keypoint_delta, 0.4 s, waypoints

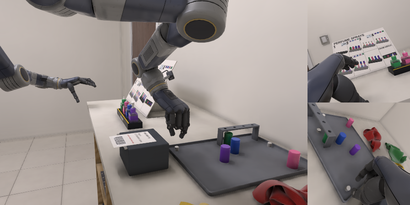R 75 247 614, 4 100 -4, 75 -5 -66, 8, tips 15 31 125, 16 63 126, 7 43 74, -10 40 66, -22 39 59. L -363 221 1110, 73 66 -15, -67 66 -33, 96, tips 15 12 123, 21 -106 124, 4 -106 125, -13 -107 122, -28 -104 102. Base. Camera 1149, 0 24 97, 100 -1 0

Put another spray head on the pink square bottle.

R501535500501500501501500501t500501500i500500500m500500500r500500500l500500499 L500500500 B500500500
